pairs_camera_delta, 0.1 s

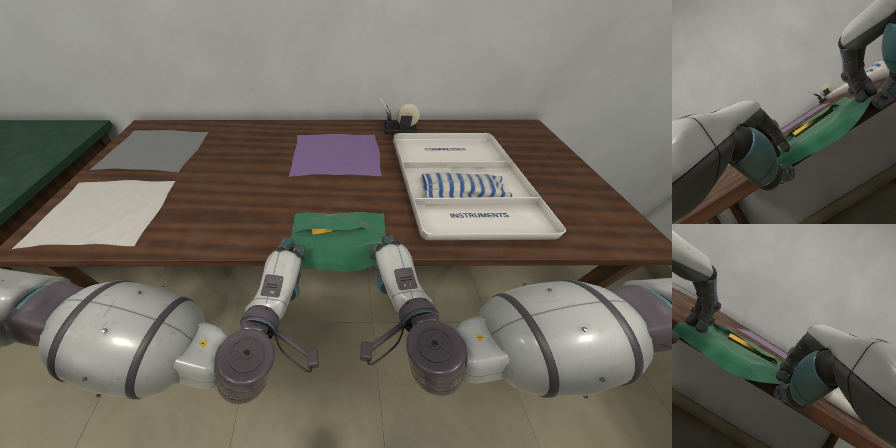R 100 86 604, -8 0 100, -8 -100 -1, 7, tips 22 43 154, 30 70 155, 6 70 154. L -93 97 606, 6 -1 100, -8 100 2, 25, tips 21 -36 153, 30 -81 155, 6 -81 155. Base. Head 0 49. Camera 1322, 0 -66 -75

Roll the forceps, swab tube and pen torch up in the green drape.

R: position x=+1 y=+0 z=+0 grip=-4 thumb thumb_x=+0 thumb_y=-1 thumb_z=+0 index index_x=+0 index_y=-5 index_z=+0 middle middle_x=+0 middle_y=-5 middle_z=+0 | L: position x=+0 y=+7 z=+3 grip=+9 thumb thumb_x=+0 thumb_y=+6 thumb_z=+0 index index_x=+0 index_y=-6 index_z=+0 middle middle_x=+0 middle_y=-5 middle_z=+0 | base forward=+0 left=+0 turn_left=+0.0 | head pan=+0.1 tilt=-0.1
